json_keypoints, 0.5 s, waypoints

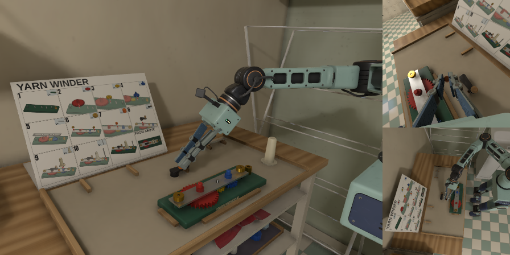R 493 164 89, 21 61 -77, 95 -32 1, 15. Base. Camera -2 589 416, 70 -63 -34, -66 -75 4
{"arm": {"points": [467.8, 91.1, 180.4, 476.9, 169.6, 88.4, 509.8, 158.3, 88.6]}, "base": [0.0, 0.0, 0.000]}

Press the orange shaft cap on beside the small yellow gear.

{"arm": {"points": [381.3, 44.3, 181.2, 387.0, 122.2, 89.0, 414.5, 115.0, 89.0]}, "base": [-0.1, 0.0, 0.000]}
